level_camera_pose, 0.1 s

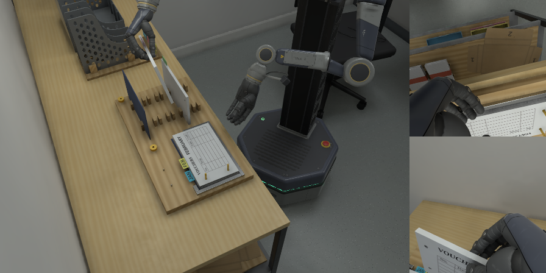R -199 741 988, 37 77 -52, -89 13 -43, 4, tips 15 36 124, 20 55 125, 4 54 125, -12 53 121, -27 51 109. L 71 977 937, -62 21 -76, -7 -98 -21, 30, tips 15 -25 124, 21 -70 125, 4 -70 125, -13 -70 122, -27 -72 110. Base. Camera 1843, -3 75 66, 100 3 0
R450685497537577448411513457004t500500500i500500500m500500500r500500500l500500500 L518744484438521424493402479030t500500500i500500500m500500500r500500500l500500500 B500500500

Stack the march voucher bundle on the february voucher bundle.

R453686493548569446414525456000t500521492i500488495m500495497r500499499l500499500 L516741485432506427500400492031
